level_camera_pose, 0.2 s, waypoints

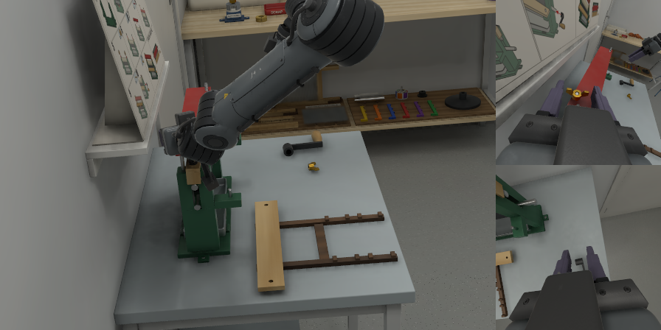R -9 692 1844, -47 88 0, -1 0 100, 32. L -188 606 1376, -30 31 90, 95 0 32, 54. Base. Camera 1648, -4 45 89, 100 9 0
R498673711453588500499500600032 L453651594470531590595500532054 B500500500

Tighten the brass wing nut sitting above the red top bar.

L454651592469532590594499533054
